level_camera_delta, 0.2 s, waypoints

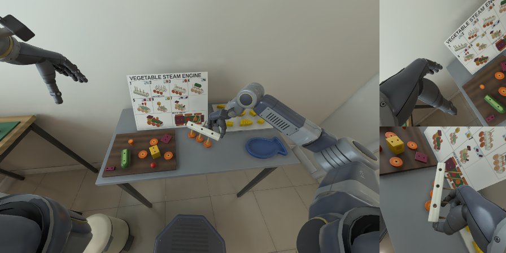R 122 464 371, 6 97 -22, -67 21 72, 28, tips 16 14 124, 15 70 124, 6 45 62, -10 43 56, -22 42 51. L -371 220 352, 0 100 0, -3 0 -100, 96, tips 15 12 123, 21 -106 124, 4 -106 125, -13 -107 122, -28 -104 102. Base. Camera 578, 0 75 66, 100 0 0

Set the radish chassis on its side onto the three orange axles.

R494503510477512511485t501524495i503481495m500500500r500500500l501499501 L500500500500500500500 B500500500
